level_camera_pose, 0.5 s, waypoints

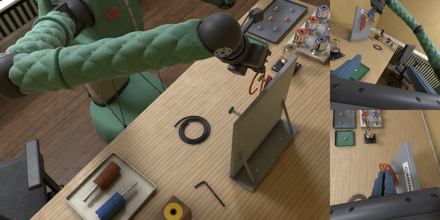R 157 617 566, 50 82 28, 76 -26 -60, 4. L 184 680 1072, -42 12 -90, -90 -20 39, 110. Camera 878, -10 80 59, 99 13 0
R539654391550582528576474440004 L546670518458512410410480539110

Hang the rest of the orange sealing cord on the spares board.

R541658388550582528575474439006
